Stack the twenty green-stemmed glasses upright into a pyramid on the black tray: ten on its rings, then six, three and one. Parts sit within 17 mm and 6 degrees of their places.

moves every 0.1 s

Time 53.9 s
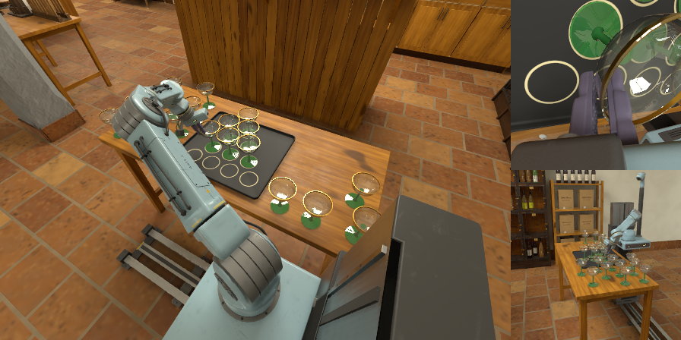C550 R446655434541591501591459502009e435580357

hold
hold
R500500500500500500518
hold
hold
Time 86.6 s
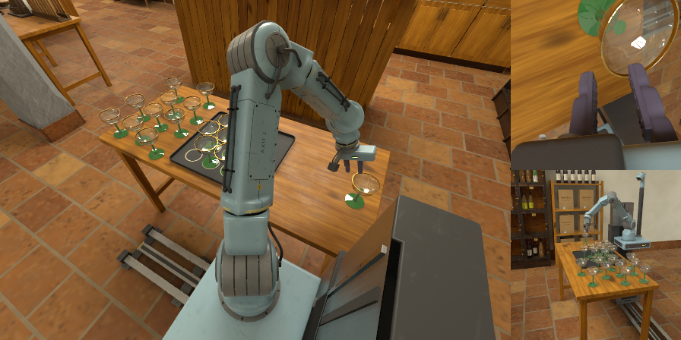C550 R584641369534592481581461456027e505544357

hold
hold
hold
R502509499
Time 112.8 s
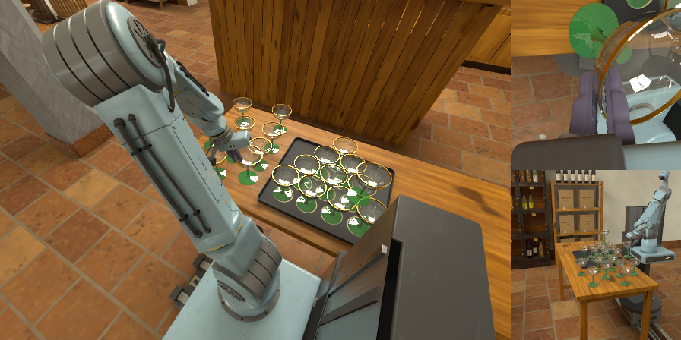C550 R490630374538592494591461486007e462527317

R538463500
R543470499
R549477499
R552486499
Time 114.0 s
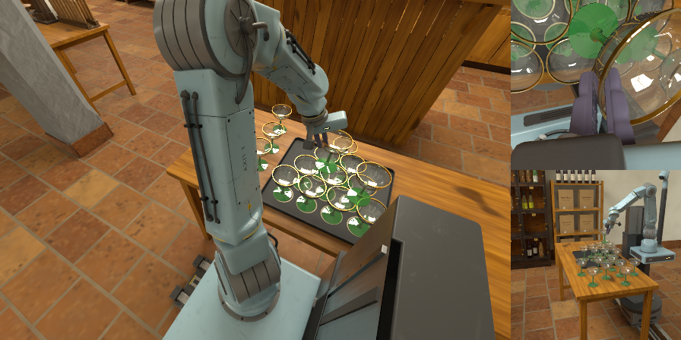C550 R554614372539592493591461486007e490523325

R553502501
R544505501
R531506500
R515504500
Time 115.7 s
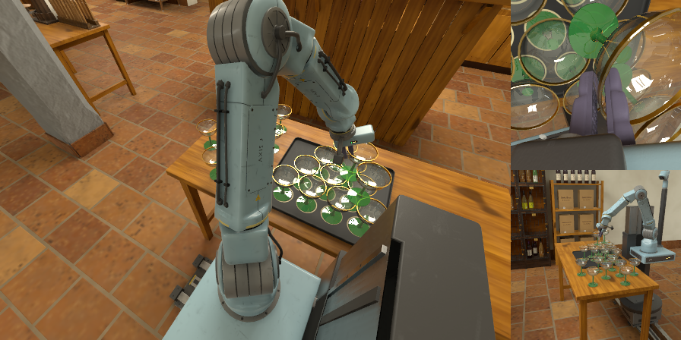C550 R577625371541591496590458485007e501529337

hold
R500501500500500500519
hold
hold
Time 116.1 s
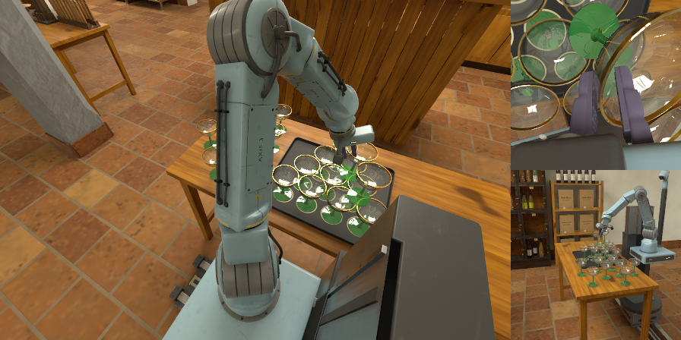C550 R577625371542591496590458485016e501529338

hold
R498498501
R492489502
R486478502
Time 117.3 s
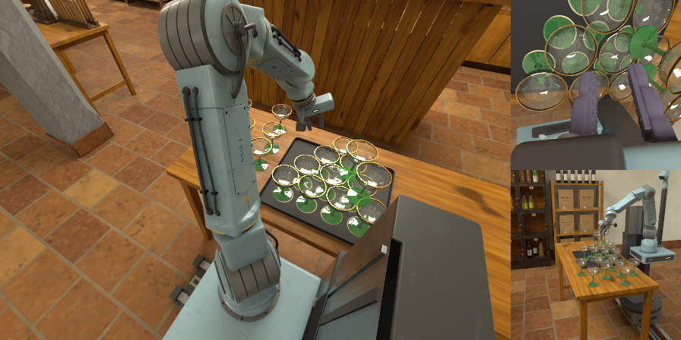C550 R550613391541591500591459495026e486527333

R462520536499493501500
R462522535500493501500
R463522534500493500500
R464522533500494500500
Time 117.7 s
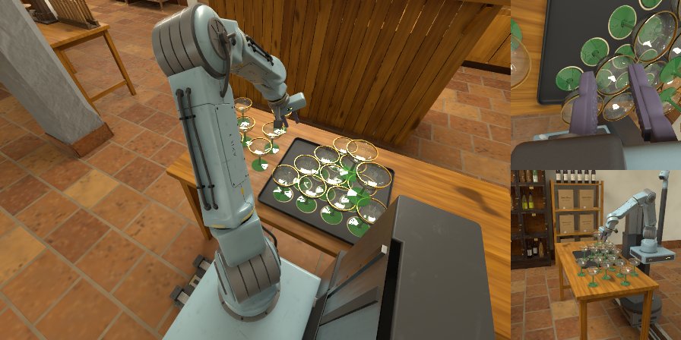C550 R531624409540592504591460506026e479534343

R463523534500494501500e481522523
R463523534500494501500
R463524533499494500500
R465525532499494500500
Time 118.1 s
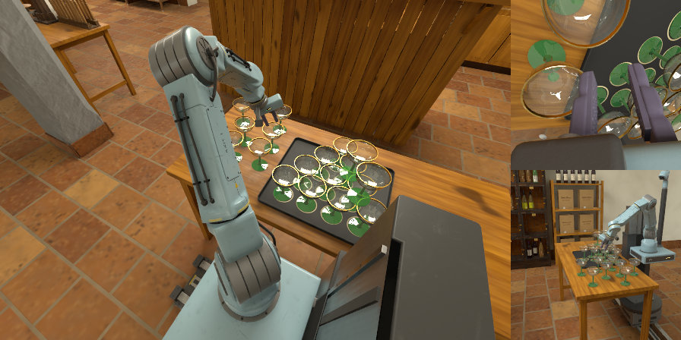C550 R515634424539592506591460515026e471544353

R472524527500496501500
R481520518501498501500
R490512509
R496503503
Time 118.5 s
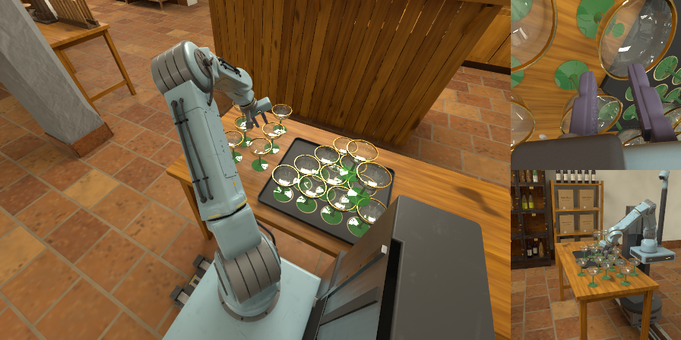C550 R508641430538592507590461517026e467552359

R500499500500500500500
hold
R501502500
R503510500
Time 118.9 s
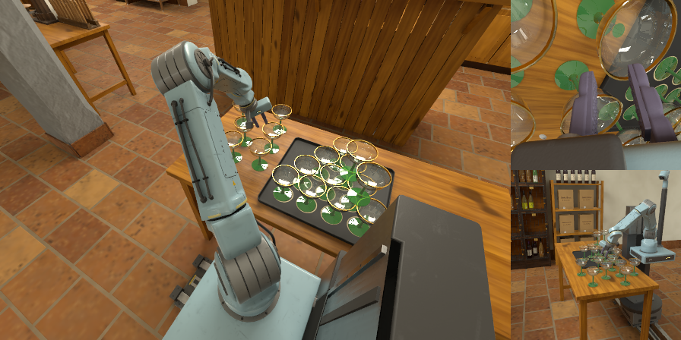C550 R508641430538592507590461517026e467553359

R505519500
R507526501
R509529501
R510524501
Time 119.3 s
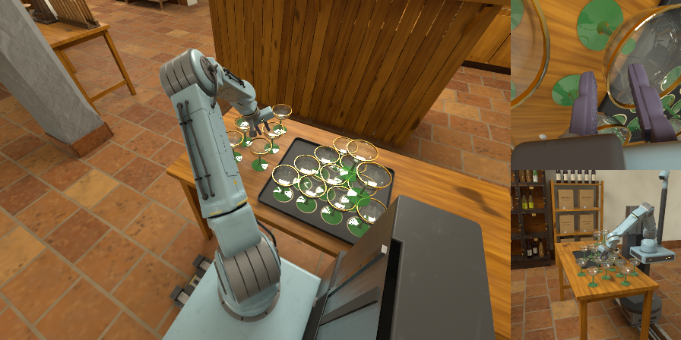C550 R511653431538592507590461517026e468558363

R510516501
R506507501
R502502501
hold
hold
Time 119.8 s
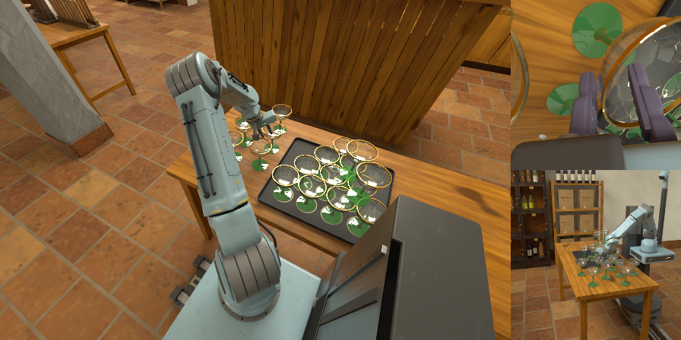C550 R513656431538592507590461517026e470560366

R500500500500500500474
hold
hold
hold
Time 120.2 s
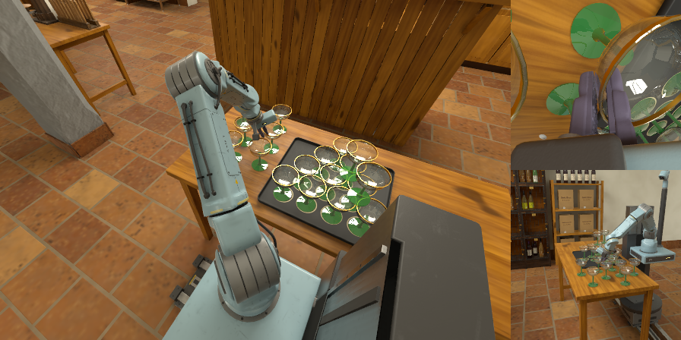C550 R514656431538592508590461517008e470560366

hold
hold
R499500500
R501490499
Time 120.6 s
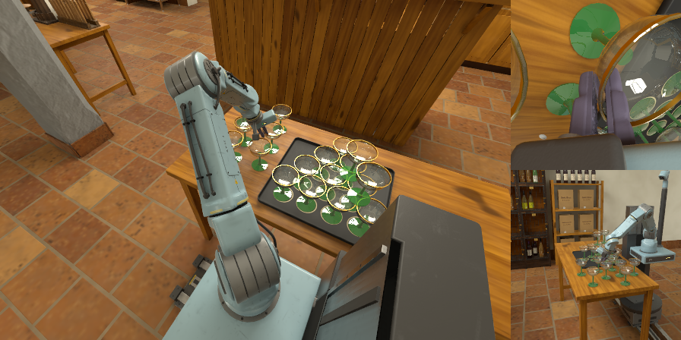C550 R513656431539592507590461517007e469560366

R504477497
R514466492
R522462487
R530463482500500499500
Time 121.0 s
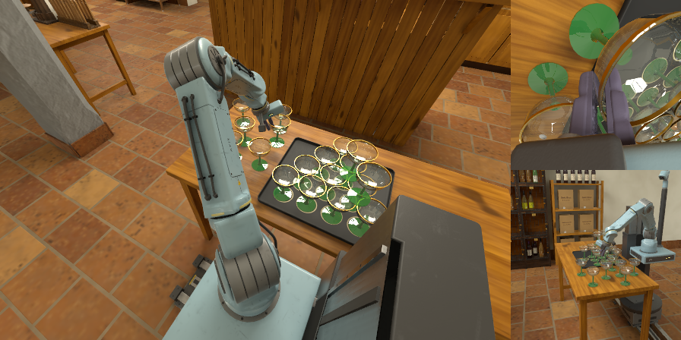C550 R521641427538592507590461517007e473551360

R534467480
R535471479
R537471478
R537473477
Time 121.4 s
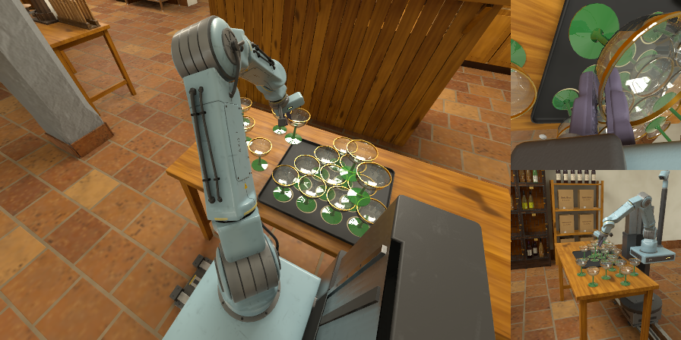C550 R536628417539592508590461518007e482540352

R538475477
R539478477
R541481476
R542486475
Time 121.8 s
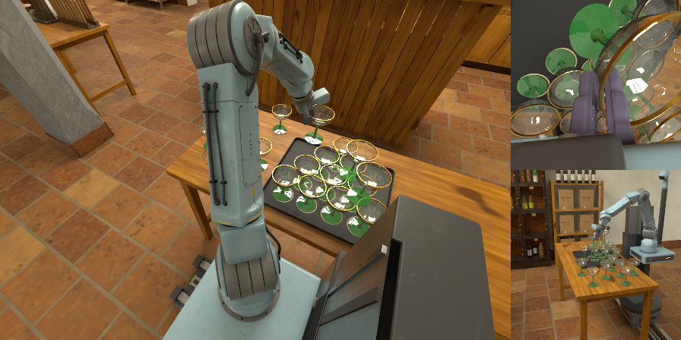C550 R554619407539592507590461518007e492533344

R543489474500500499500
R543492475
R541495477
R534500481
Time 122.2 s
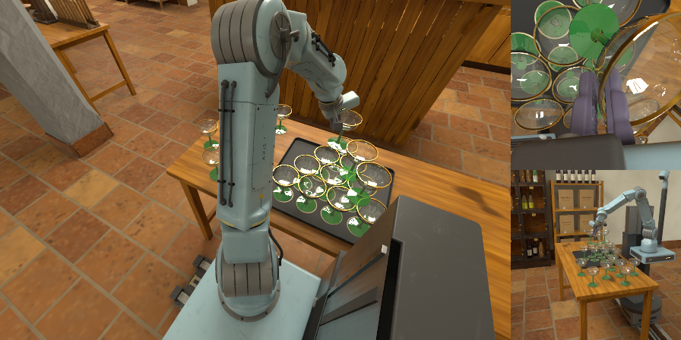C550 R570616397539592507590460518007e502530339

R524503486
R511503493
R504501498
hold
hold
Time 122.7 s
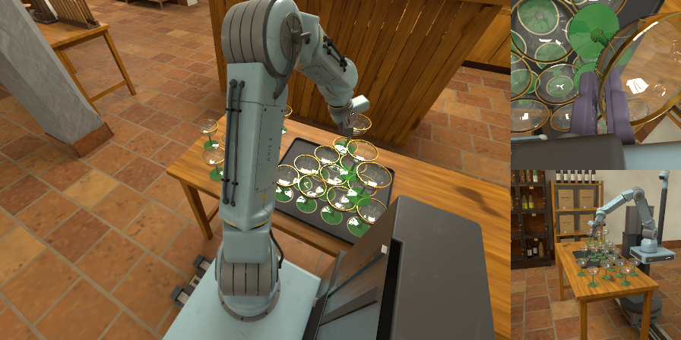C550 R577617393539592507590460518007e506530339

R499505500501500499500
R498512500
R499515500
R500515500
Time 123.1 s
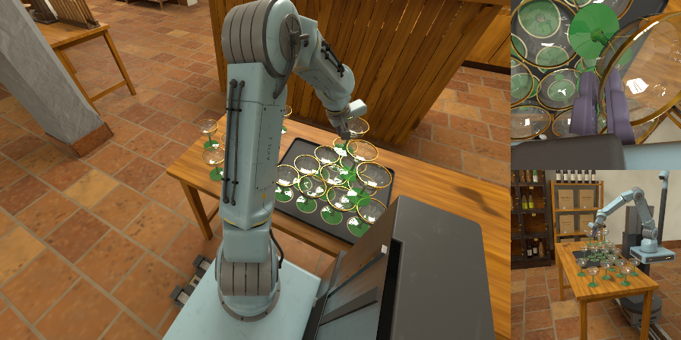C550 R577621393540591508590459518007e506531341

R500512500
R499508500
R499504500
R500501500
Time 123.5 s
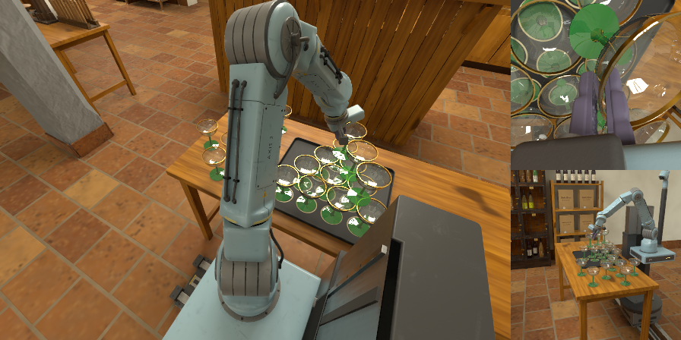C550 R577626393540591508590459517007e506532343

hold
hold
R500500500500500500520
hold
hold
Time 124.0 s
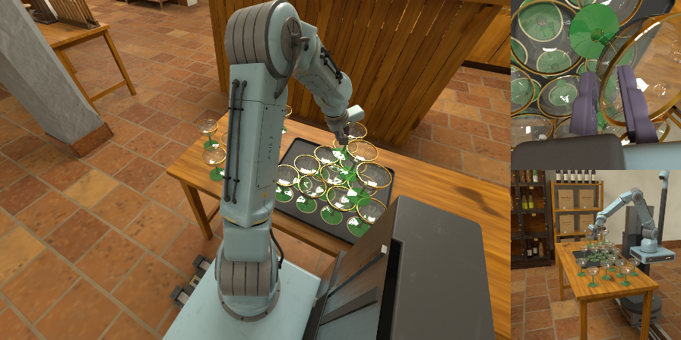C550 R577626393540591508590459517024e506532343

hold
hold
hold
R496495499
R489485498
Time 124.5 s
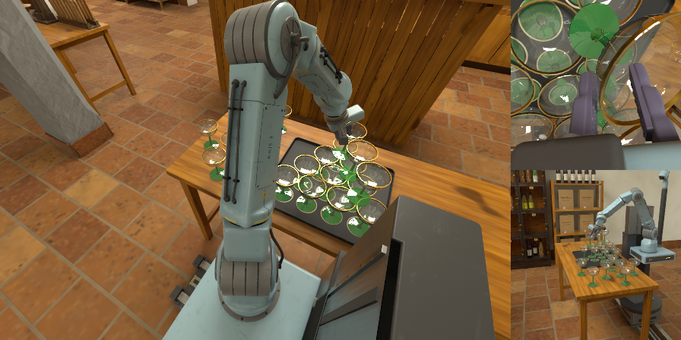C550 R576625393540591508590459517027e506532342

R485475497
R484468497e485488480
R478472499e483490481
R467484503e481492485
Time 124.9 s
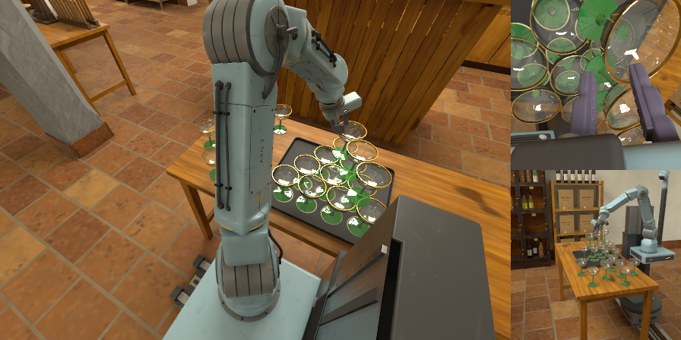C550 R568612392540591508590459517027e499527334

R459497506e479496491
R453506508500500501500e477499495
R450512508
R450514509
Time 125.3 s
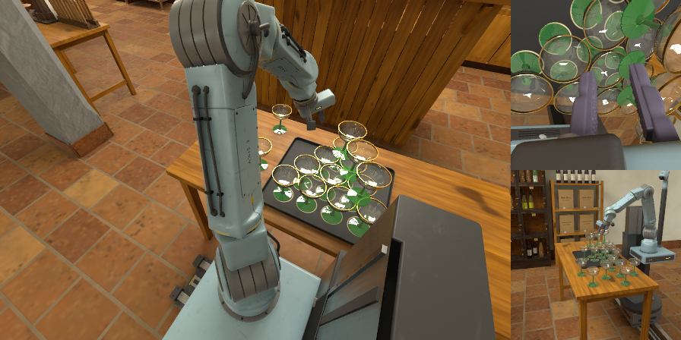C550 R551613395539592509590460517027e489526331

R452516509499500500500
R452517509
R453518508
R452521508500500501500
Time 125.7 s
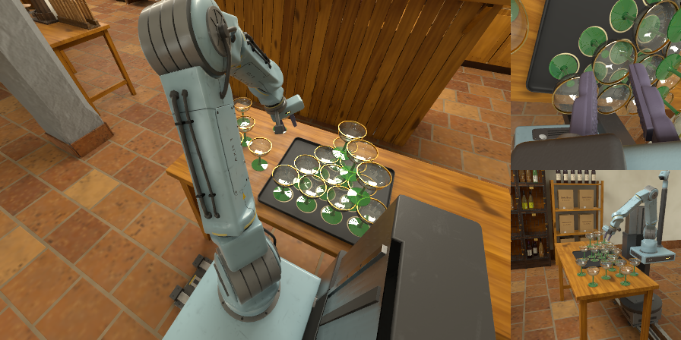C550 R527621399540592508590460517027e479528333

R453522508
R454522508
R455523507
R456525507
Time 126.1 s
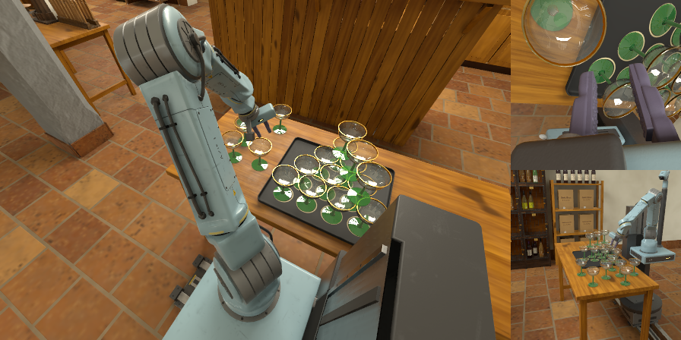C550 R506631403539592508590460517027e467534336

R462525506499500501500
R471523505
R483517503
R492507501
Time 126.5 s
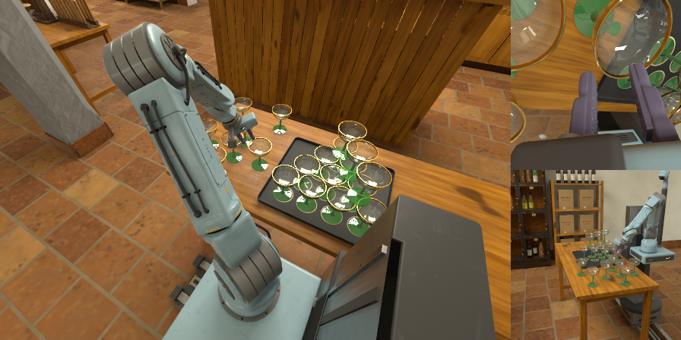C550 R494641405538592507590461518027e459540340

hold
R501500500
hold
R502505500
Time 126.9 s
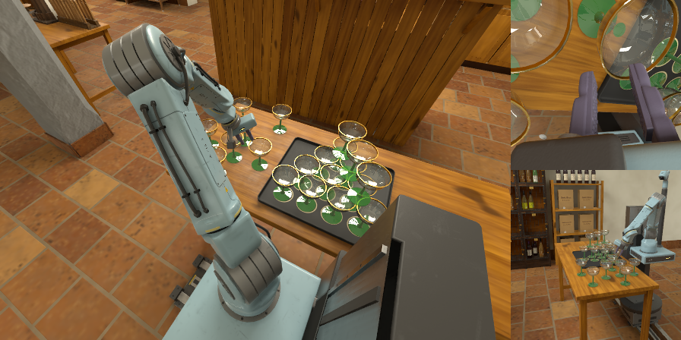C550 R493641405538592507590461518027e459540341

R504514500
R507523501
R509528502
R510526502
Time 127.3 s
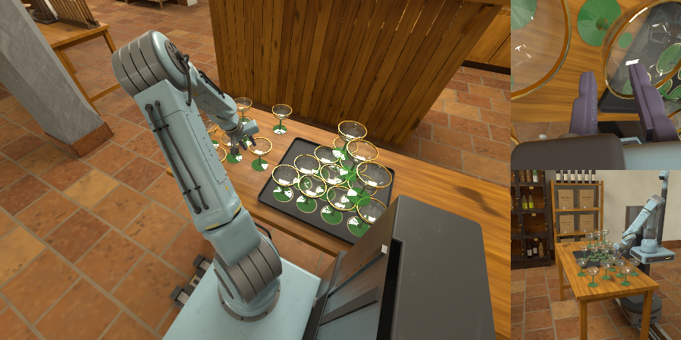C550 R496650405538592507590461518027e459545346

R510519502
R508511501
R504505501
hold
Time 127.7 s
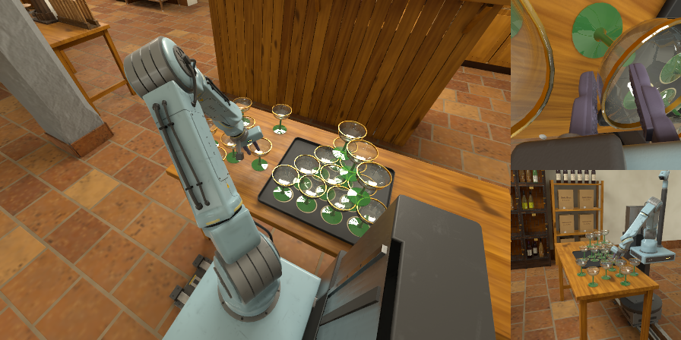C550 R499656406538592507591461518027e460548351

hold
hold
R500499499500500500473
hold
R500500500
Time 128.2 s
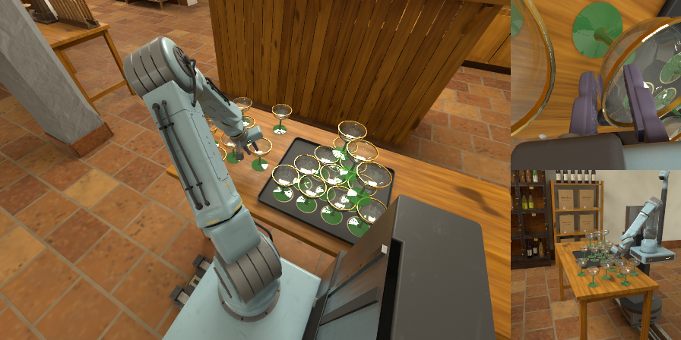C550 R499656406538592507590461518023e460548350

hold
hold
R500501500500500500500
R501494499
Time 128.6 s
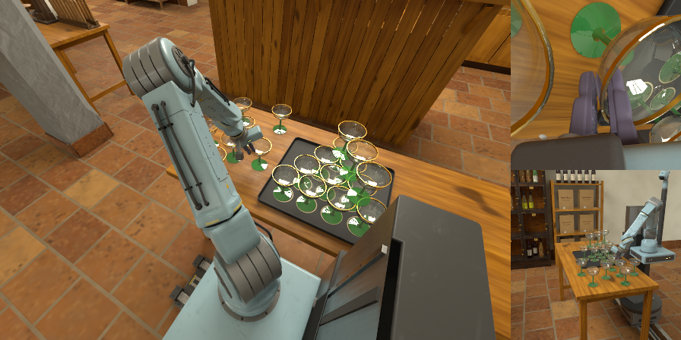C550 R499656406539592507590461517009e459548350

R502483498
R508469495500502500500
R513458491500504500500
R518453487500506500500
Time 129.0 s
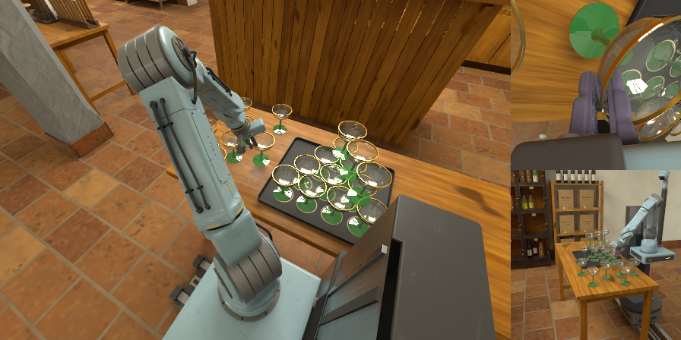C550 R501646404538592507591461516008e463540343

R522454484500506499500
R524458482500506499500
R528461479500507500500
R532469474500507500500
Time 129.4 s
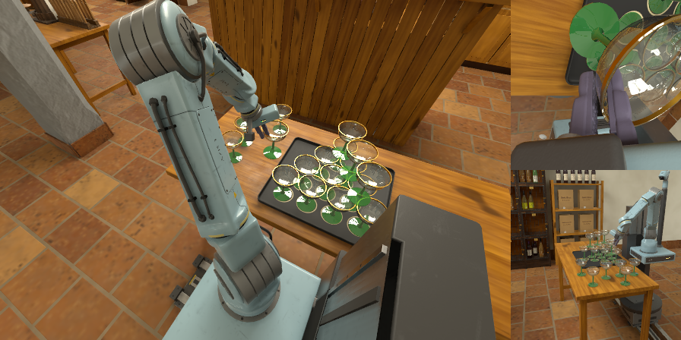C550 R513624396539592503592461506008e471530331

R536478470500507499500
R538486468500507499500e516488482
R540491467499508500500
R541494467499507500500
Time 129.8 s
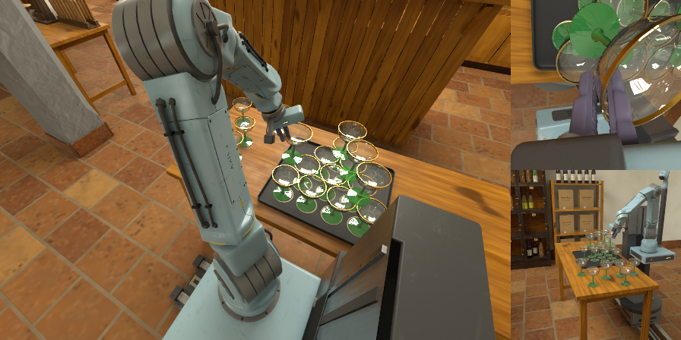C550 R530617382539592498592461496008e479523322

R541495467500506499500
R540496467500506499500
R541498466500506499500
R536501471500504499500
